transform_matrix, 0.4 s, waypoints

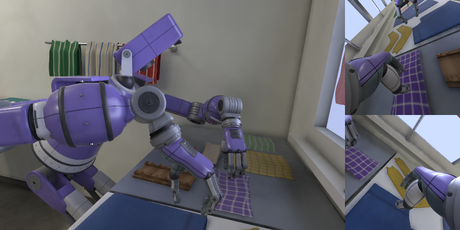R 461 -376 884, 0 0 -100, 100 -5 0, 45, tips 15 17 124, 21 77 125, 4 77 125, -13 78 121. L 544 -92 837, 0 0 -100, -30 95 0, 42, tips 15 -18 124, 21 -75 125, 4 -76 125, -13 -76 121. Base. Camera 503 -798 1157, -22 95 -21, 97 23 6
right matrix: 0.045 0.999 -0.002 0.461 0.999 -0.045 0.000 -0.376 0.000 -0.002 -1.000 0.884; gripper: 0.045; thumb: 0.015 0.017 0.124; index: 0.021 0.077 0.125; middle: 0.004 0.077 0.125; ring: -0.013 0.078 0.121
left matrix: -0.954 -0.300 0.002 0.544 -0.300 0.954 0.000 -0.092 -0.002 0.000 -1.000 0.837; gripper: 0.042; thumb: 0.015 -0.018 0.124; index: 0.021 -0.075 0.125; middle: 0.004 -0.076 0.125; ring: -0.013 -0.076 0.121
base: 0.000 0.000 0.000

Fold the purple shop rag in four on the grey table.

right matrix: 0.045 0.999 -0.002 0.461 0.999 -0.045 0.000 -0.375 0.000 -0.002 -1.000 0.884
left matrix: -1.000 0.010 -0.001 0.552 0.010 1.000 0.000 -0.109 0.001 0.000 -1.000 0.817; middle: 0.004 -0.075 0.125
